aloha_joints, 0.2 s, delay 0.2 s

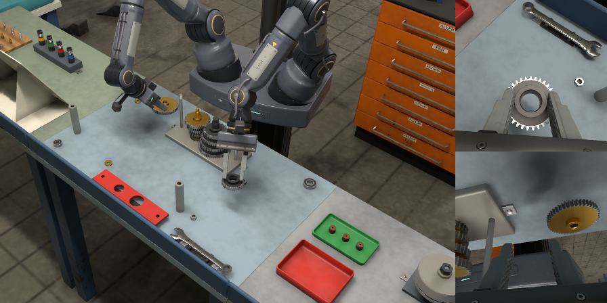R joints 6 37 -4 101 -6 76 22, 339 -227 99, -58 23 -78, -38 -92 0, 41. L joints -24 38 -11 110 -88 31 -72, 553 153 130, 59 20 -79, 32 -95 0, 37. Torso joints 575. Base. Camera 1572 600 1246, -67 -31 -68, -44 90 3
[-0.426, 0.662, -0.197, 1.920, -1.529, 0.536, -1.265, 0.34, 0.113, 0.653, -0.077, 1.767, -0.113, 1.322, 0.378, 0.38, 0.575, 0.000, 0.000, 0.000]

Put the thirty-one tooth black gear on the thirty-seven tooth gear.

[-0.585, 0.507, -0.104, 2.077, -1.414, 0.668, -1.293, 0.00, 0.156, 0.619, -0.116, 1.988, -0.318, 1.167, 0.213, 0.38, 0.575, 0.000, 0.000, 0.000]
